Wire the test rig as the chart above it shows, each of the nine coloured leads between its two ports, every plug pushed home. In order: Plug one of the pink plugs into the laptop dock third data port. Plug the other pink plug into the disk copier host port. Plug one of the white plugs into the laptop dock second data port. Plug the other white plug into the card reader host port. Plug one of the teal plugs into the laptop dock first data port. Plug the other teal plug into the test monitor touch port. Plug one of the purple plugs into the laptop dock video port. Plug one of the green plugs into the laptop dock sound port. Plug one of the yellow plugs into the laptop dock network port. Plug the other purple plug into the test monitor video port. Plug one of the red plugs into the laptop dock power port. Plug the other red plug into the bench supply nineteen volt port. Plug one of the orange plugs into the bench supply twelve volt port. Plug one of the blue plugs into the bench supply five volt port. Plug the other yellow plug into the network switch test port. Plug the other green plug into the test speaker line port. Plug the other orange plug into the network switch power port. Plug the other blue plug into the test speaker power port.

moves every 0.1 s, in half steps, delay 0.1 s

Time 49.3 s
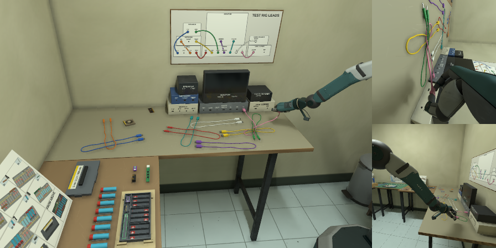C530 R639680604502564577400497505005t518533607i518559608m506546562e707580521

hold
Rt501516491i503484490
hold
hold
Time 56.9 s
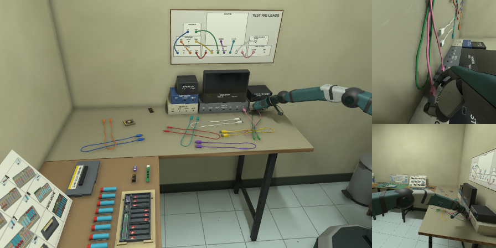C530 R617694635508567574400508503009t519530607i520563607m506546562e696624535

R499500499i500501500
hold
Ri499501500m500499504
R503500500i498501500m500498507
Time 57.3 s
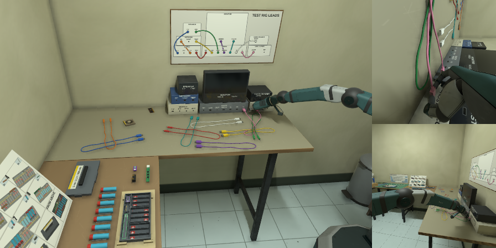C530 R616694635508567574400508503011t518529606i520564608m506545562e696625535

Rm500498507
Rt500499500m500499507
R499500499i499500500m500500505
R501500490
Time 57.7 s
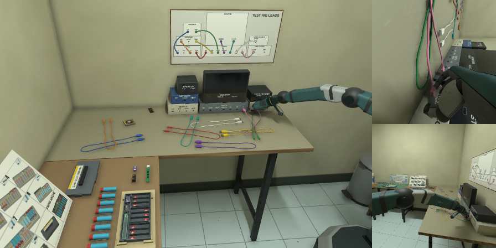C530 R616694635508567574400508503010t518529606i518565608m506543571e696624535

R502502480500498500500m500500502
R501502474
R501504474500498500500
R502502483
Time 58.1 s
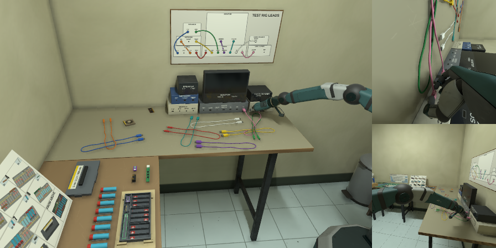C530 R617694631507567574400508502011t518529606i518565608m506543574e695620534

hold
hold
Rt499505500i500495500
hold
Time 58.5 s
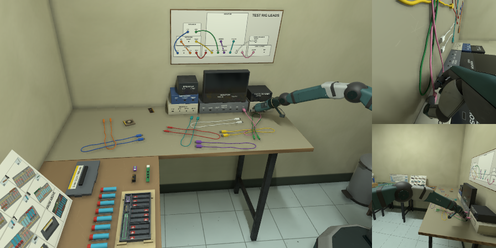C530 R617695630507567574400508502011t518529606i518565608m506543574e695617533

Rt500504500
Rt500502500i500496500
hold
Rt500502500i500497500
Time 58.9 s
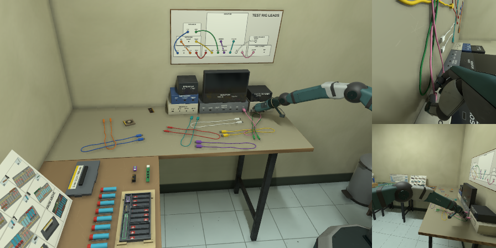C530 R617695630507567574400508502003t517533606i518559608m506543574e695617533

Rt500503500
Rt500500499i500498499
Rt501503498i501495498m500500498
Rt500499499i500499499m500501500
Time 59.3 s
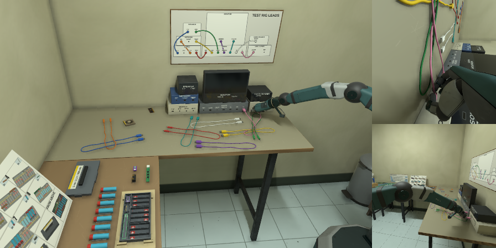C530 R617695630507567574400508502000t517535606i518557608m507543574e695617533

Rt501503499i501497499m500500499
R499502507m500500497
R499504513t500501500i500499500
R500502516500502500500i500499500m500500497
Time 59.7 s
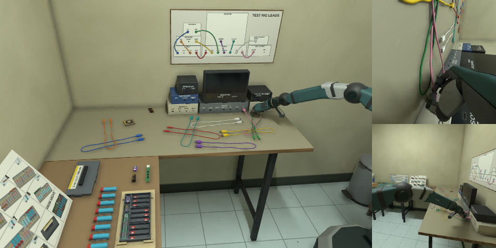C530 R617695630507567574400508502000t518537605i519555607m507543571e695618533

R502498515m500500497
R504500514
R504500514
R505498512
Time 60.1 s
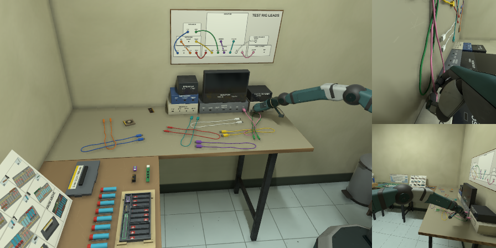C530 R616695631507567574400508502000t518536605i520554605m507543568e695620534

R505498510m500500501
Ri499501502
Rm500500502
R500498506
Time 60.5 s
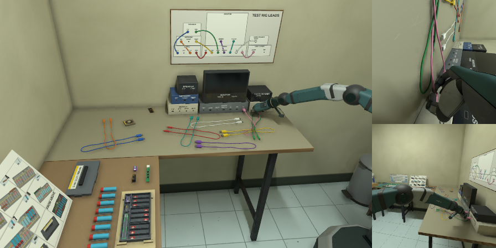C530 R617695631508567574400509502000t518536606i519554605m507543569e695620534

R501498501
R501498499t501500500
R500498500500500500500t500498501i499504502m500500502
Rt500494501i499508501
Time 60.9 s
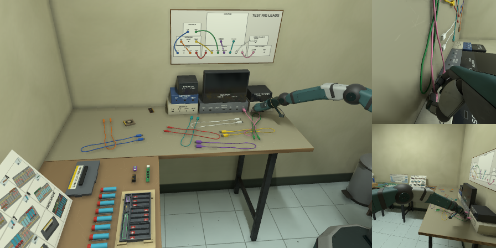C530 R617695631507567574400508502000t518536606i519555607m507543570e695619534

Rt500492502i499510501m500500502
Ri499510501m500500502
R501500501t500497500i499508501m500500502
Ri499506501m500500502
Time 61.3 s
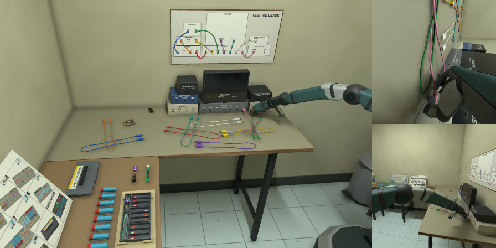C530 R617695631507567574400508502010t518528608i518564607m507543572e695619534

Ri499504501
R500494497i499500500
R495476490i500498500
R496458478496502502500t499496500i500502500
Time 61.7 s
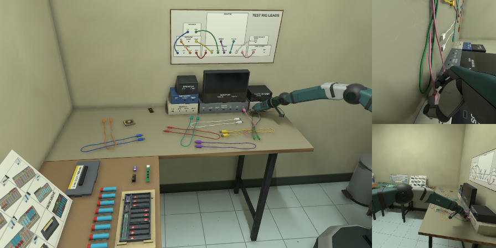C530 R617694631507567574400508502013t518528607i517568608m507543574e695619534

R504444456486506507500
R517438435478514510500
R526434422470520513500i500501500
R530436415467522513500
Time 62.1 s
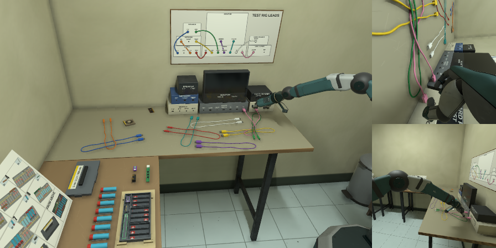C530 R618683621508574566400503508017t517524607i517570608m507543574e697604530

R530438415467524513500
R529444419468522512500
R524454433474520509500
R517468454480514504500
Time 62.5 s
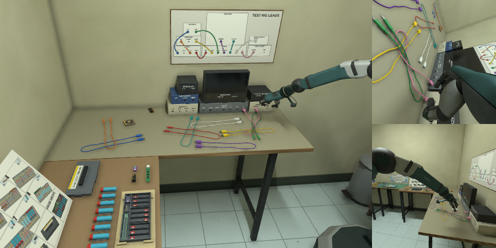C530 R624672603509588548403497523018t517524607i517570608m507543574e702584521

R507484477
hold
R500500500
hold
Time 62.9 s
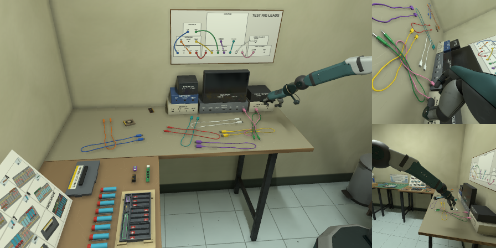C530 R626669598509590542404497527018t517524607i517570608m507543574e705578517

B503500500
B513500500
B529500499
R496502499500502500500 B544500499
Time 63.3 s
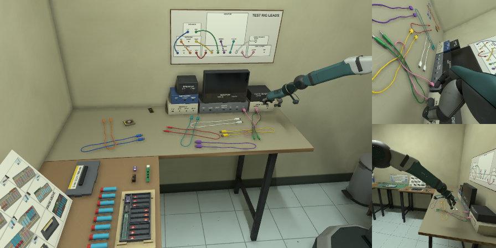C530 R623668598509590542404497527018t517524607i517570608m507543574e703579517

B553500499
R499500501500500500500 B554500499
R501500501 B548500498
B535500499
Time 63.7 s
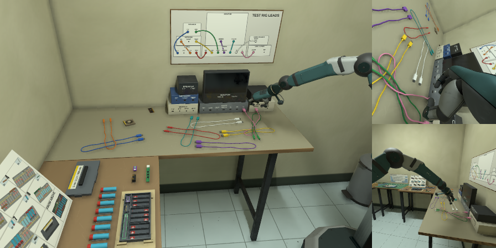C530 R602669596510590541404497528018t517524607i517570608m507543574e683578515

B518500499
hold
hold
hold
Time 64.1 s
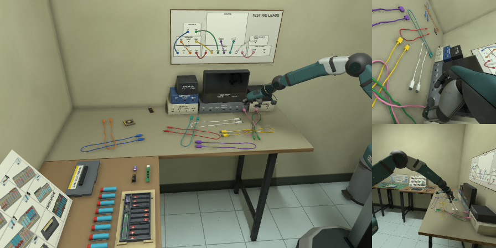C530 R596669596510590541404497528018t517524607i517570608m507543574e674579514

hold
R499500499
hold
hold
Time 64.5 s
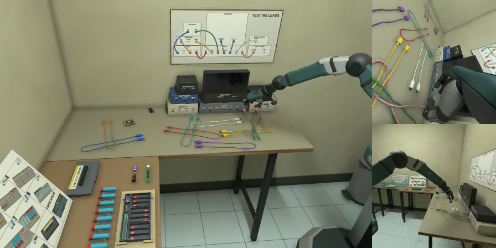C530 R596669596510591541404497528018t517524607i517570608m507543574e674578514

hold
hold
R494512510487518512500t500496500i500503500
R484524524473540524500t498488505i498514508
R477538535458560538500t498485512i498516513
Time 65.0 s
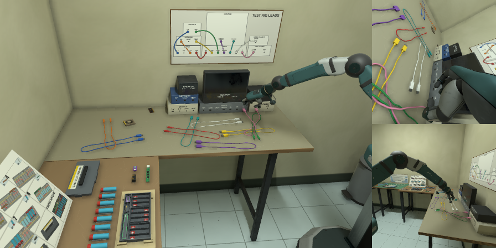C530 R595670597508593535407494537020t517522607i517572608m507543574e674579515

R471544541453572547500t498487512
R470548543451578550500t498493508i500505506
R470548543451578550500
R474544536457568545500t500500501
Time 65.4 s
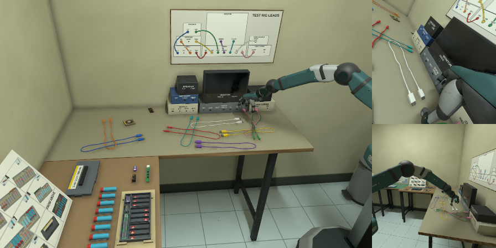C530 R588680604486599503440489580043t514508620i515587621m507543574e670591522

R479534530468554536500t501499501
R490518518481530521500
hold
Rt500499500
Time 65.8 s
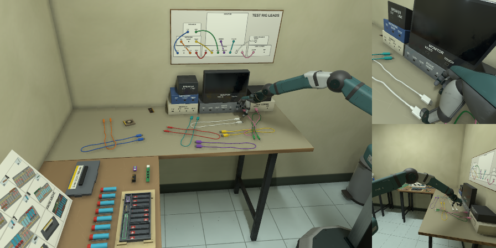C530 R584685608465593491470498595043t515507621i515587622m507543574e668601527

hold
R497502503
R488512516506498502500
R478522531513496503500
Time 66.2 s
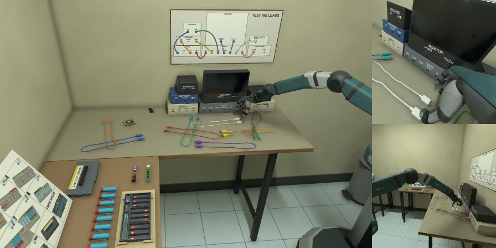C530 R583685609465593492470497595044t515506621i515587622m507543574e668602527

R474534536516494506500
R477538533514494505500
R486538519
R496532507503500503500
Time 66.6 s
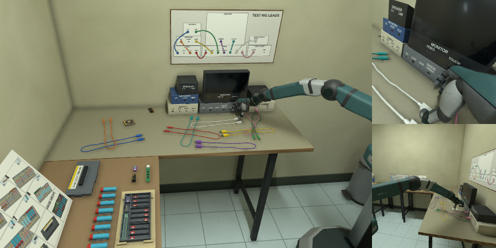C530 R578692616463593499467487593044t515506621i515587622m507543574e665613530

R501518496
R502506489501500501500
R504500474501498501500t499500500
R508500464500496500500
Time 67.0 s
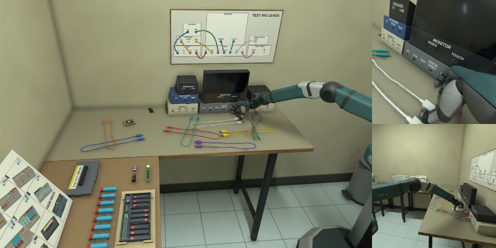C530 R578696615462592500467486593044t515507621i515587622m507543574e665616530

R509496460
R506490466t500499500
R500472484500498500500t501499500
R500460503499500499500t501501498i500496494
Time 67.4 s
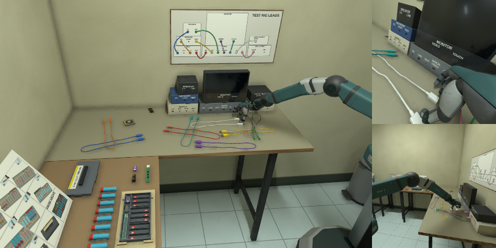C530 R580694608462592499465486593044t514507621i515587622m507543574e665607527

R515470516494506498500t502510490i501489486
R531488522488510495500t501512486i501489487
R543500524486512495500t501510488i501491492
R541500523486512495500t501507494i501491498
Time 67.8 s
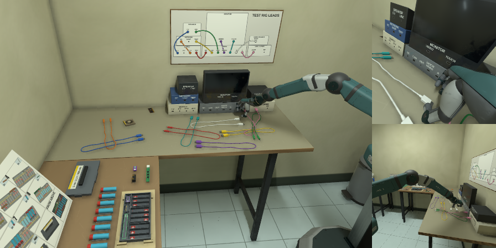C530 R584689611463593496469492595028t516517610i516576609m507543574e667604528

R526500515490508496500t501505498i501494499
Ri500495500
Ri500497500
Rt500501500
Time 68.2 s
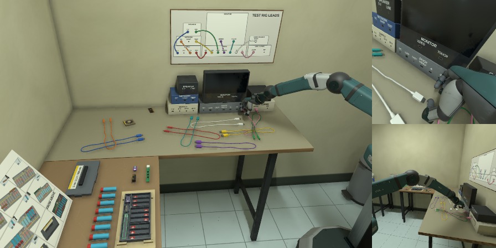C530 R588689613465593493474498596018t517523606i517568608m507543574e669604529

Rt500503500
Rt500504500
R497502497t500502499i500497499
R484514494500498500500i500499500
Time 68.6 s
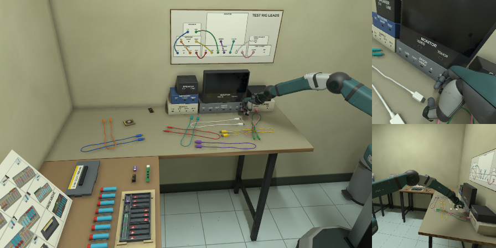C530 R588689613465593493473498596014t517526606i517567608m507543574e669604529

R467528489500496500500t500502499i500497498m500500499
R455540487500494500500t501501500i500501500m500500501
R457546486500494500500
R470542489t500500501
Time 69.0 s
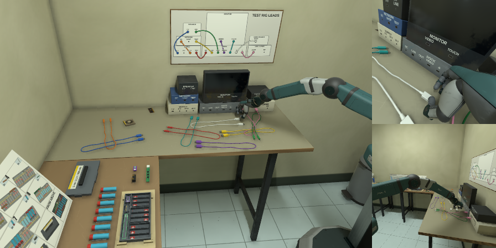C530 R582696611465593491470498595012t517527606i518565607m507543574e666610529

R487534497501498501500
R499518499
hold
hold
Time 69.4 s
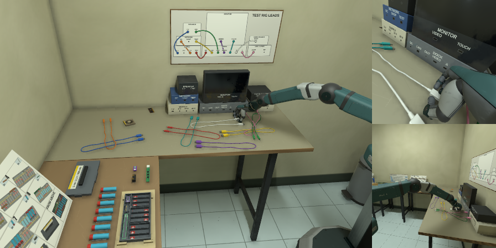C530 R579701610465593491469497595012t518528606i517566607m507543575e664617529

R500504500
hold
R500502500t500499501
R500500500t500504501i501495501
Ri500495500
R500500500t500504500i500495500
Rt500503500i500495500
Ri501495500
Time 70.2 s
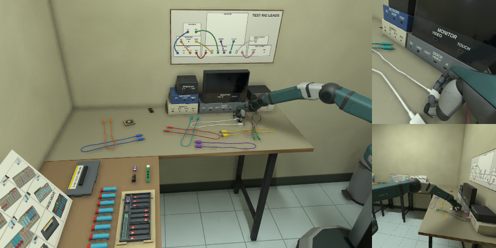C530 R579701610465593491469497595007t518531607i518562608m507543575e664617529

Rt500498500i500499500
Rt500500498i501498498m500500498
Rt500501498m500500497
Rt500502499i500498499
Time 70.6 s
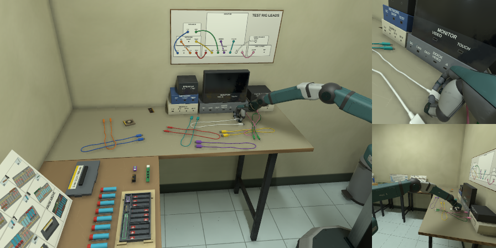C530 R579701610465593491469497595006t518531606i518560608m507543574e664617529

Rm500500497
Rm500500497
hold
Rm500501498
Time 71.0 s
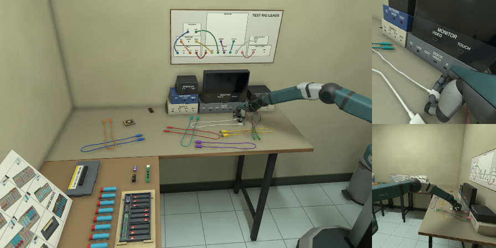C530 R579701610465593491469497595005t518532606i518560608m507543570e664617529

R500500500501498499500
R500498500505488491500
R497498500509476481500
R497500500514464472500
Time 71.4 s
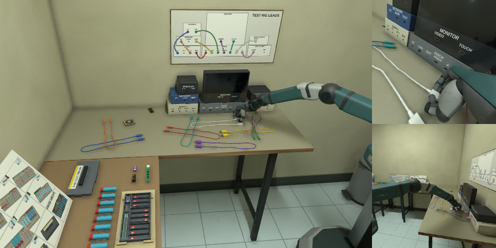C530 R579701610470595492464496593005t518532606i518560608m507544568e664617529

R497500500519456466500
R499500499523452467500
R499498499525450469500
R499498499528450471500
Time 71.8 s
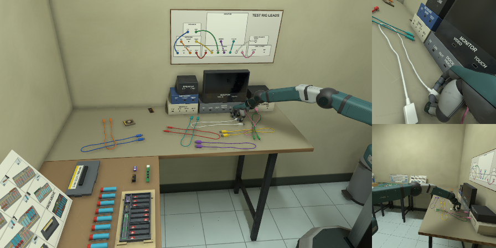C530 R580701611493600500436496577005t518532606i518560608m507544568e663623530

R499500499528450474500
R499500499531452477500
R499500499534452479500
R499500499540454482500
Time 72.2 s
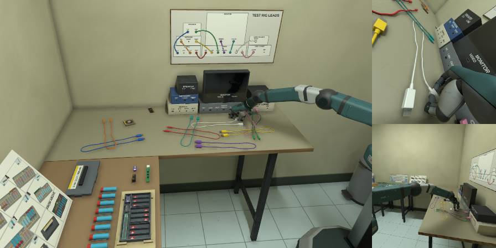C530 R580701611508597522413496549005t518532606i518560608m507544568e662624529

R499500499543456485500
R500500497544458486500
R500502497547460489500
R500502497552464493500
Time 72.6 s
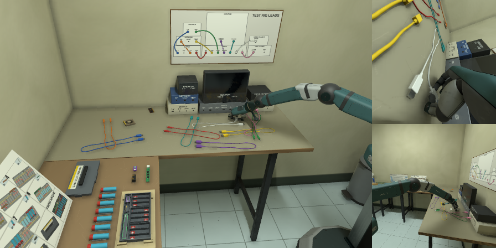C530 R580700612507585553402496519005t518532606i518560608m507544568e661617527

R500502497552470495500
R501502499548476497500
R501502499540482498500i501496498m500500499
R500502500524490500500
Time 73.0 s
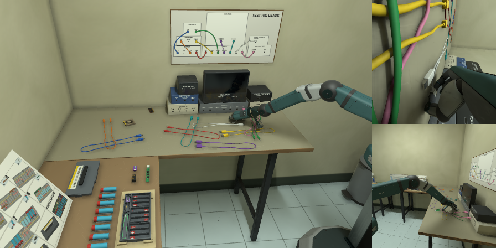C530 R579699613496561579400497497005t518532606i518560608m507544568e661612525

R500502500t500501500m500500498
hold
hold
Rt500504499i501493497
